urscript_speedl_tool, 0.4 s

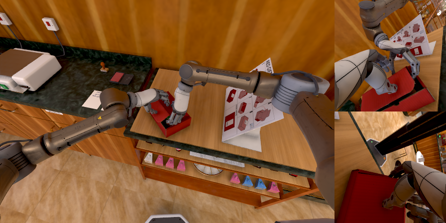R 30 586 471, -40 88 26, -6 26 -96, 73, tips 11 7 134, 25 96 135, 7 96 135, -11 97 131. L -30 540 468, 39 89 24, -76 45 -46, 49, tips 13 -18 134, 25 -83 136, 6 -83 136, -11 -84 131. Base. Head -2 50. Camera 722, 0 77 64, 100 0 0

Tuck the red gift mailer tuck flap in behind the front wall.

speedl(in_tool([0.000, 0.000, 0.000, 0.00, 0.00, 0.00]), a=5) # right
rq_move(82) # right
set_thumb([-0.002, -0.004, -0.001]) # right
set_index([0.000, 0.000, 0.000]) # right
set_middle([0.000, 0.000, 0.000]) # right
set_ring([0.000, 0.000, 0.000]) # right
speedl(in_tool([0.000, 0.002, 0.002, 0.00, 0.00, 0.00]), a=5) # left
rq_move(133) # left
set_thumb([0.001, 0.003, -0.002]) # left
set_index([0.000, 0.000, 0.000]) # left
set_middle([0.000, 0.000, 0.000]) # left
set_ring([0.000, 0.000, 0.000]) # left
set_base([0.000, 0.000, 0.000])
set_head([0.00, 0.00])
